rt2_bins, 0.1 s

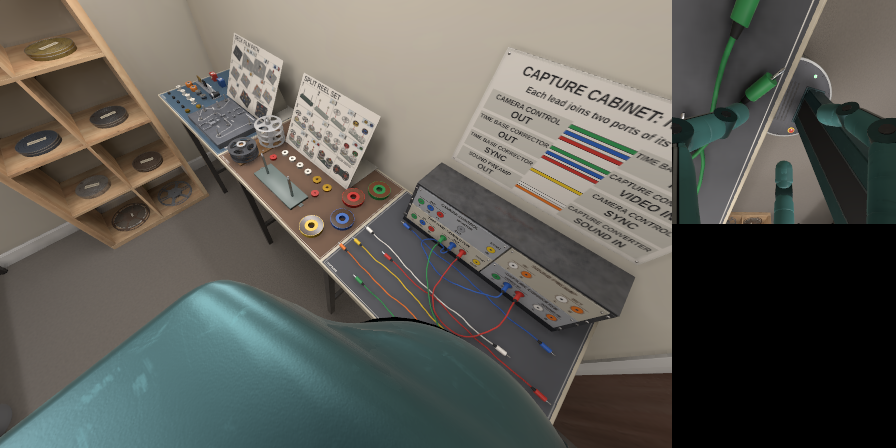R 244 -244 886, -19 4 -98, -96 18 20, 71, tips 0 -45 151, 37 22 152, -37 22 151. Base. Camera 81 48 1614, 40 37 -84, 68 -73 0

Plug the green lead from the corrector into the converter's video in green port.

0 128 128 131 128 128 128 132 128 128 128 128 128 128 128 128 128 128 128 128
